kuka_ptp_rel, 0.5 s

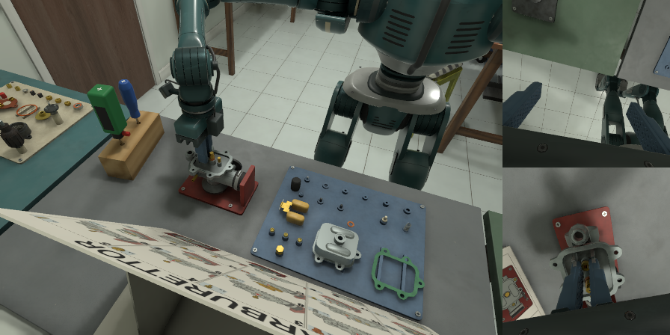R joints 100 67 -106 96 -87 81 -61, 462 -382 101, 1 0 -100, -100 2 -1, 10. L joints 141 78 -110 115 -67 113 -140, 330 366 308, 0 0 -100, 0 -100 0, 110. Torso joints 363. Base. Camera 862 -113 563, -63 -25 -73, -37 93 0

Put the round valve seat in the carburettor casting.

R: PTP_REL {A1 -0.74, A2 -0.42, A3 -0.19, A4 -0.58, A5 -0.07, A6 -0.54, A7 -0.15}
R: GRIP(7.0)
L: PTP_REL {A1 -0.06, A2 -0.17, A3 -0.02, A4 -0.12, A5 0.02, A6 -0.06, A7 0.01}
